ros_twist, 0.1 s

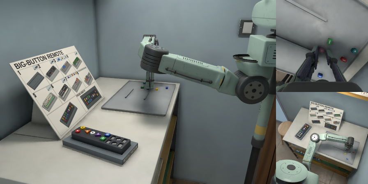R 659 -331 31, -1 0 -100, 40 -92 -1, 23. Camera 444 846 419, 22 -92 -34, -97 -23 0

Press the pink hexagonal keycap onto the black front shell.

twist: {linear: {x: 0.000, y: 0.000, z: 0.000}, angular: {x: 0.00, y: 0.00, z: 0.00}}
gripper: {position: 0.023}
